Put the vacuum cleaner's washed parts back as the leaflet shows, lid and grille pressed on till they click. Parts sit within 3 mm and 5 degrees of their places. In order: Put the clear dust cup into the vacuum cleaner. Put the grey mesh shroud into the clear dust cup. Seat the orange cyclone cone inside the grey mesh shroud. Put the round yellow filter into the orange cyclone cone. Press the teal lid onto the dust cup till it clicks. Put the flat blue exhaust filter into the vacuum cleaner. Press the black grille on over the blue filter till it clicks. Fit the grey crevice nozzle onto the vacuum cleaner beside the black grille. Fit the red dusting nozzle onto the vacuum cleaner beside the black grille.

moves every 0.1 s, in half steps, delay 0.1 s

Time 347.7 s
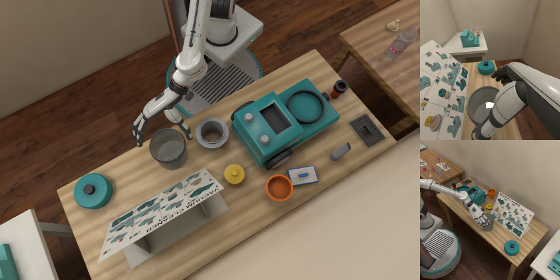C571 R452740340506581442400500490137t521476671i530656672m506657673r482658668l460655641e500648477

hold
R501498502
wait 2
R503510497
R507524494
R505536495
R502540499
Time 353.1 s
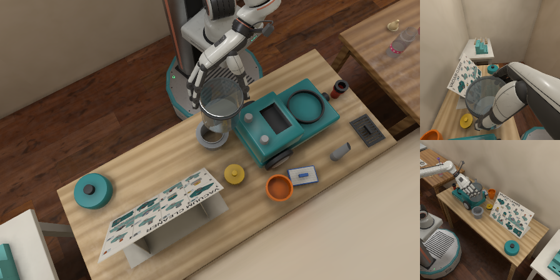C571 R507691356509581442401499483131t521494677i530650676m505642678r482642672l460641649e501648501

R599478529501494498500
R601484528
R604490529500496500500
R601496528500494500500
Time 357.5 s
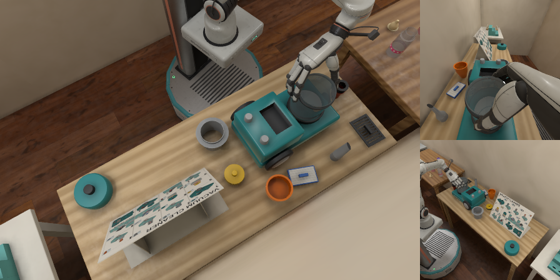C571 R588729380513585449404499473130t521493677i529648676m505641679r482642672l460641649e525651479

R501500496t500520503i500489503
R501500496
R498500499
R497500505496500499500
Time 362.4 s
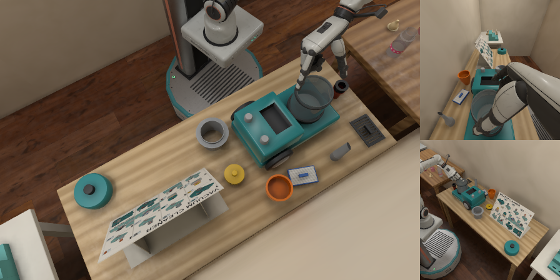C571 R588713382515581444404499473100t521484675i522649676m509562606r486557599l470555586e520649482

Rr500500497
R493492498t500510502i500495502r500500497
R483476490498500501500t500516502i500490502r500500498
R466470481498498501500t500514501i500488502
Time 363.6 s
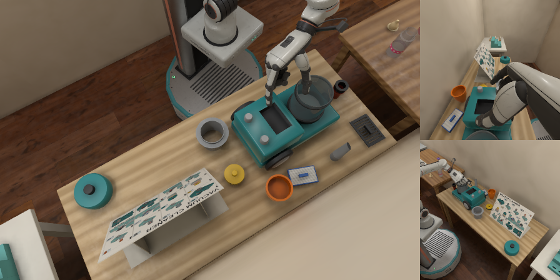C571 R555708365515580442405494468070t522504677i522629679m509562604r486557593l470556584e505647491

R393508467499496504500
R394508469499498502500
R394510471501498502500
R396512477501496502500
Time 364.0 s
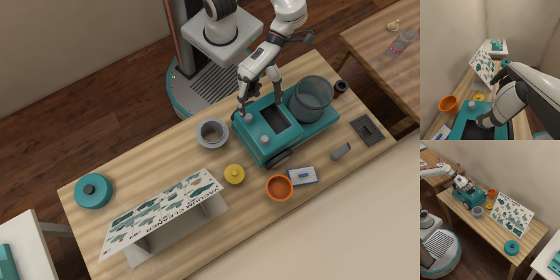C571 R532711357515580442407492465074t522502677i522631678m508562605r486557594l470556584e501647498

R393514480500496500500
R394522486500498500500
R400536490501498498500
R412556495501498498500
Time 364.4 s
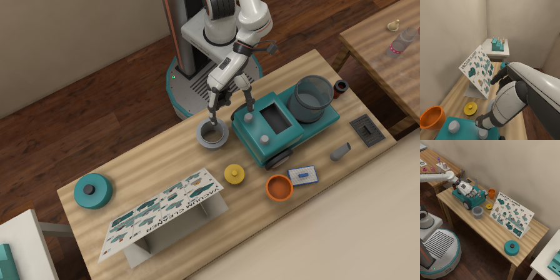C571 R509714352518581444408493461075t522501676i522632678m508562605r486557594l470556584e501648503

R430576501501498498500
R452588507501498498500
R472592512501498496500
R490584515
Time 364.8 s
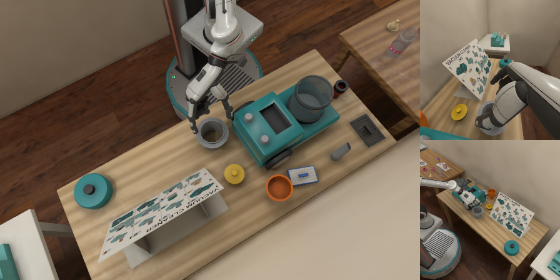C571 R493732352523581447410498457075t522501676i522632678m508562605r486557594l470556584e504647501

R498574515501500498500
R503556512501500498500
R502540508
R502528506
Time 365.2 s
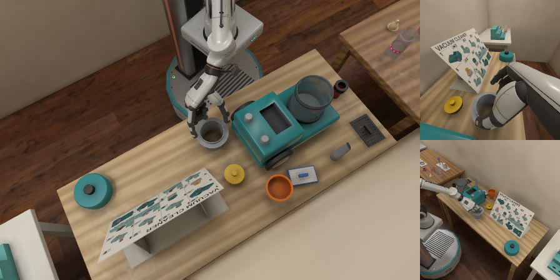C571 R493746354525581447410500456075t522501676i522632678m508562605r486557594l470556584e504647498

R501512502500500500500
hold
hold
hold
hold
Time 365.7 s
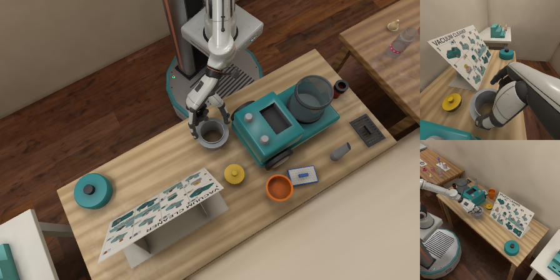C571 R493749355525581447410500456075t522501676i522632678m508562605r486557594l470556584e504647496

hold
R502498499
hold
hold
R501500502
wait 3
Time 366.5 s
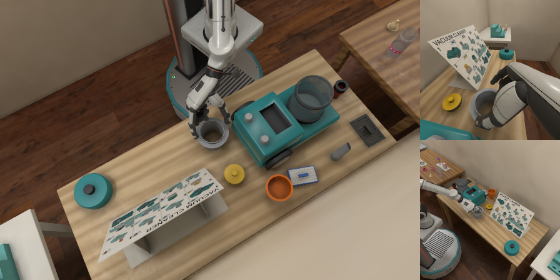C571 R493749355525581447410500456075t522501676i522632678m508562605r486557594l470556584e504647496

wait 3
R500510500
R502522499
R502528499
R502524501
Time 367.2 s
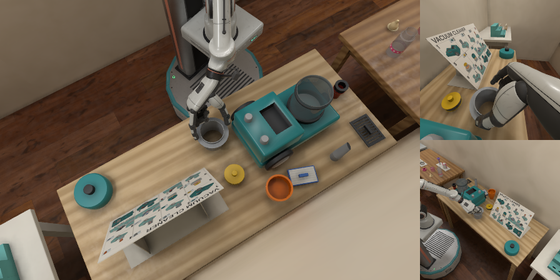C571 R494753355525581447410500456075t522501676i522632678m508562605r486557594l470556584e504647493

R501518502
R500514500
R500510500
hold
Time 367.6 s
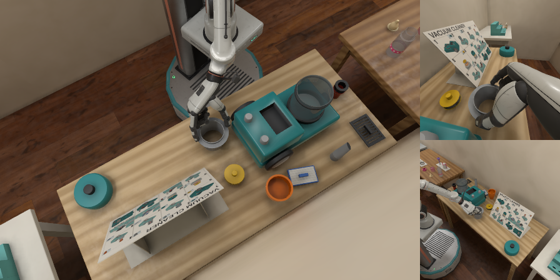C571 R494757355526581447410500456075t522501676i522632678m508562605r486557594l470556584e504647491

Rt499500500
Rt499504500i499498500
Rt499506500i499496500
Rt499506500
Rt499506500i500495500
Rt499506500i500495500
Rt499506500i500495500
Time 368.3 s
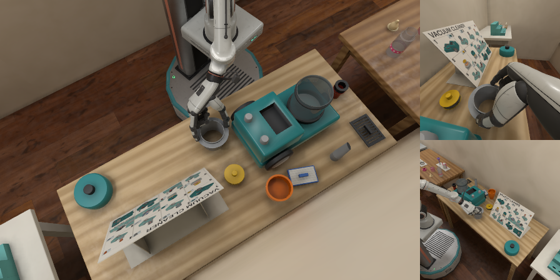C571 R494757355525581447410500456068t522507676i521628678m508562605r486557594l470556584e504647491

Rt499506500i500495500
Rt499501500i500499500
Rt499509500i500491500m500500498r500500498l501500499
Rt500517500i501482500m501500495r500500496l501500496
Rt500524499i501476500r500500496
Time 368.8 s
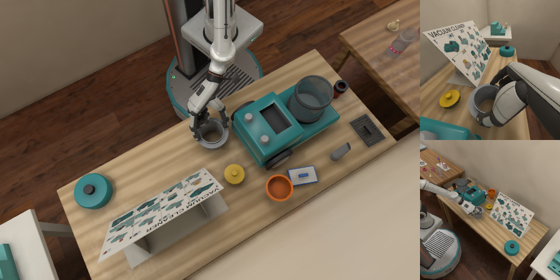C571 R494757355526581447410500456065t522508676i522627678m509562603r486557592l470556583e504647491

Rm500500495r500500496l501501496
Rm500500496r500500496l501501496
Rt500525499m500500496r500501496
Ri501476499m500500496r500501496l500501497
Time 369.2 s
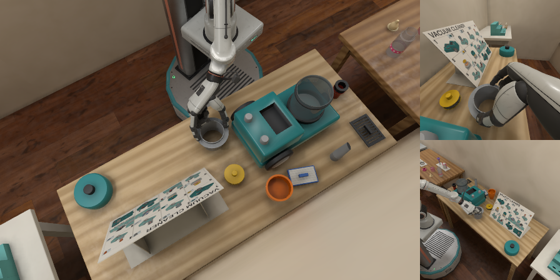C571 R494757355525581447410500456065t522508677i522626678m509562597r486557587l470557578e504647491

R500496500m500500496r500501496l500501497
R499478498m500500496r499501496l500501497
R498454494500498500500m500501496r499501497l500501497
R494432487499496502500
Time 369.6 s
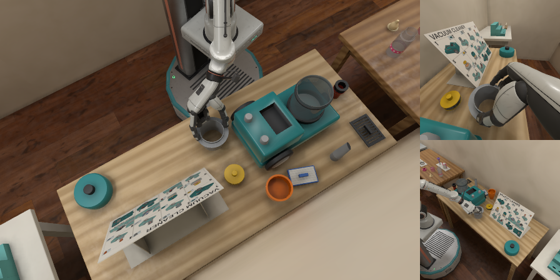C571 R494754355526581447410500456065t522509677i521626678m509562592r486558582l470558574e504647492

R490416478499494502500m500502498r500502498l500501499
R489406474499492502500
R488396472499488504500
R493392473499486504500r499502499
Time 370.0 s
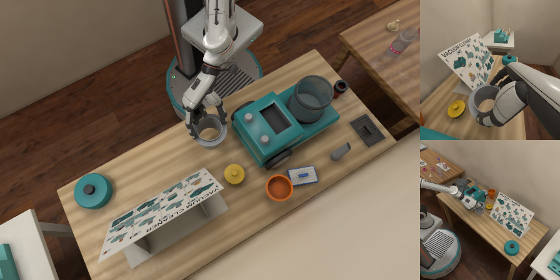C571 R491732349527581448413497451066t522509677i521626678m509564589r486560580l469559573e504647499

R501392473499486502500
R519398480499486502500
R538400487499484502500
R564418499501482502500
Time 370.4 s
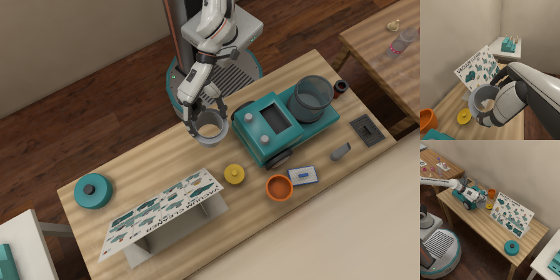C571 R494712345530581450418496443066t522509677i521626678m509564589r485561580l469559572e504647501

R585438506501480502500
R595462513501480502500
R600476518502478499500
R602486524503478497500
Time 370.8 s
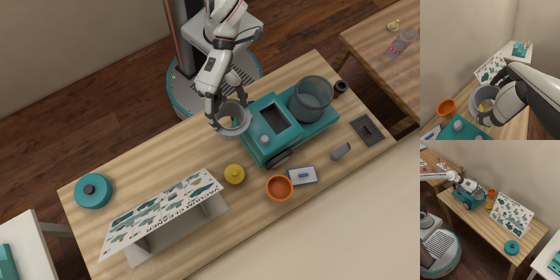C571 R513700347535583456427495432066t522509677i521626678m509564589r485561580l469559572e503648504

R605486527501478498500
R600488532501478498500
R601488536503476497500
R600488539503474495500
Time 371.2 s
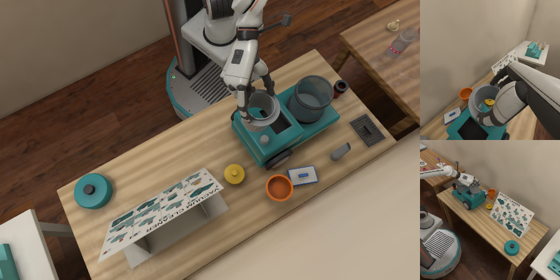C571 R538697355543583465440497420066t522509677i521626678m509564589r485561580l469559572e500648507

R599486541501474496500
R598486546501476496500
R594486547501478498500
R594488549503476497500
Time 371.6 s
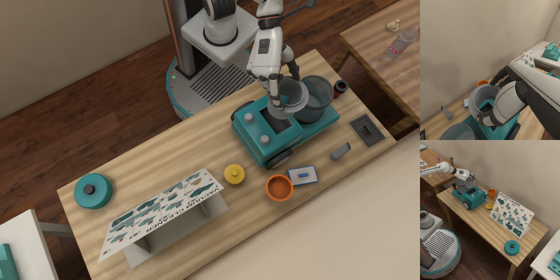C571 R560693365550582473455498411066t522509677i521626678m509564589r485561580l469559572e497649508

R592488549503476495500
R586490547501478496500
R579494545501480496500
R565510538501484496500
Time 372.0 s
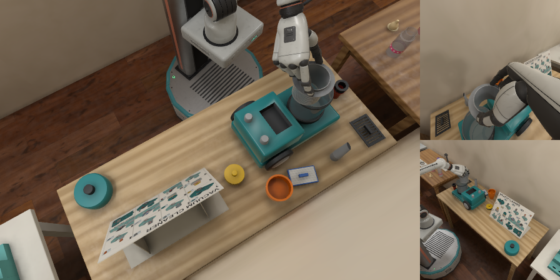C571 R577691374554582481468499405066t522509677i521626678m509564589r485561580l469559572e495649507

R548528530501486496500
R526552520
R508568506
R500574500
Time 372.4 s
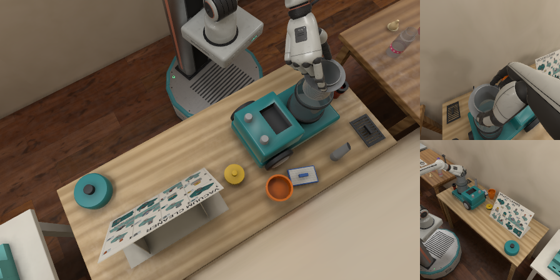C571 R586699380557581485475500403066t522509677i521626678m509564589r485561580l469559572e494649507

R498568499
R498558501500500500500t502524498
R498546501
R498536501
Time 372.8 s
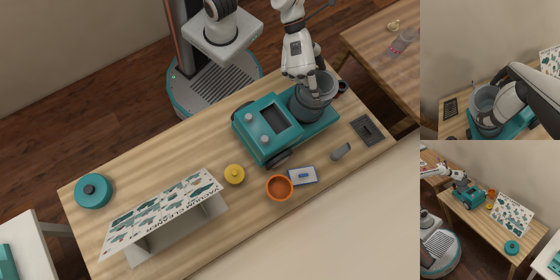C571 R586713380557581486476500403066t522509677i521626678m509564589r485561580l469559572e494649506

R498526501
R498514501
hold
hold
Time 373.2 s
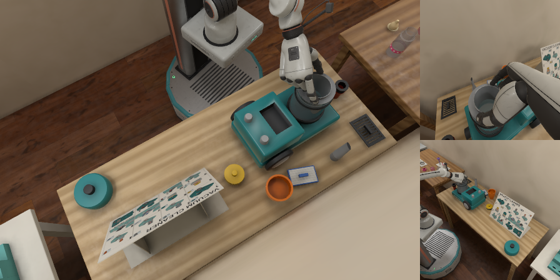C571 R586718380557581486475500403066t523509677i521626678m509564589r485561580l469559572e495648505

hold
hold
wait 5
R502500501503500512500
R507500502504500522500
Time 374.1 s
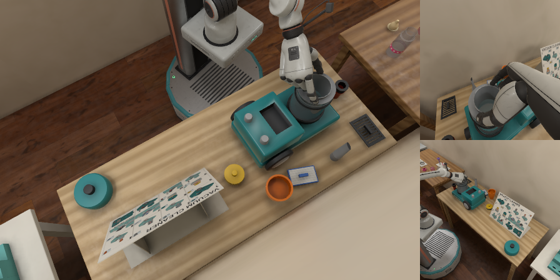C571 R586718380554583486475500403066t523509677i521626678m509564589r485561580l469559572e495648504

R504504501502500516500
R501508502
R498508501
R500506500
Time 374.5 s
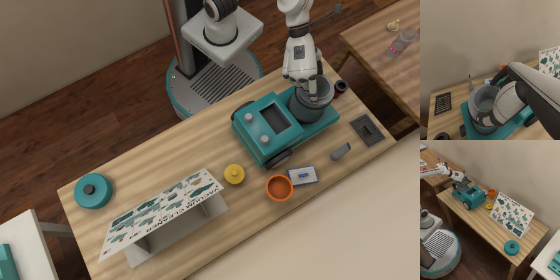C571 R587720380548587487475499403066t523509677i521626678m509564589r485561580l469559572e496648502

R504504499
R506502498t500524499
R506502498
R502502499
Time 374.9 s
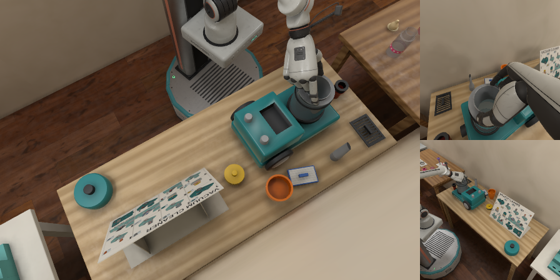C571 R587721380548587487475499403066t523509677i521626678m509564589r485561580l469559572e497648501

R498502501499500496500
R496502501498500492500
R494504502497500490500
R494506502497500490500
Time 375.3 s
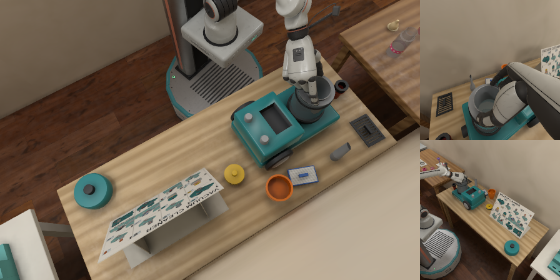C571 R588721380551585486475499403066t522508677i521626678m509564589r485561580l469559572e497648502

R494508502
R495508504501500496500
hold
hold
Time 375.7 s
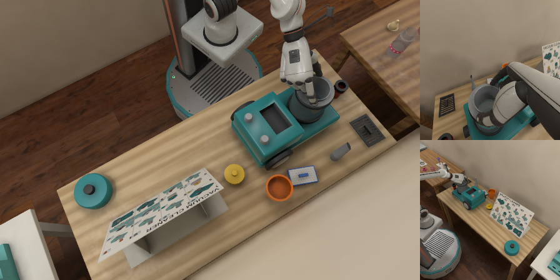C571 R587723380555582486476500403066t523509677i521626678m509564589r485561580l469559572e496648504

hold
Rt500512500i501488500
Rt499500500i499500500
Rt500499500i500501500
Rt500498500i500502500
Rt500497500i500503500
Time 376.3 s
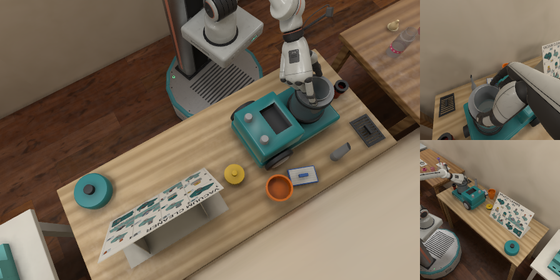C571 R587723381555582486475500403067t523508677i522627678m509564589r485561580l469559572e496648504

Rt500496500i500504500
Rt499493500i500506500m500498506r500497504l501498503
Rt498493500i499506500m500497510r501496505l501497505
Rt497495500m500498511r500498509l501497508
Rt498499500i499500500m500500510r500499511l501498509
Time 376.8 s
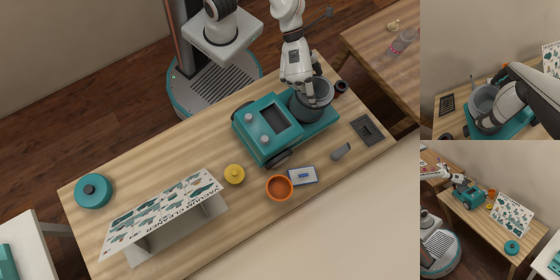C571 R587723381555582486475500403078t522499677i521635678m509561599r486558586l469556578e496648504

Rt499507501i500494501m500500505r500500507l501500506
Rt500516501i501485502m500500498r500500499l501501499
Rt500524500i501478501m500500495r500500496
Ri501482501m500500495r500500496l501501496
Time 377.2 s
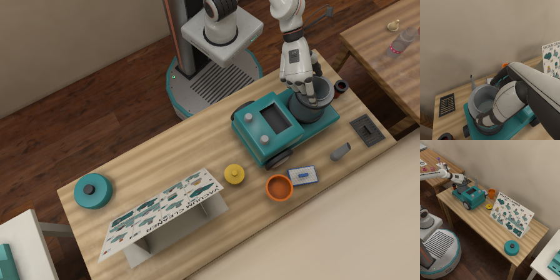C571 R587723381555582486475500403065t522508678i522626680m509562602r486558591l470556582e496648504

R500492500i501485500m500500496r500500496l501501497
R500472500t500513500i500489500m500500496r500501496l501501497
R494452487t501506500i500494500m500500496r500501496l500501497
R485442469t501497500i499502499m500500496r500501496l500501497
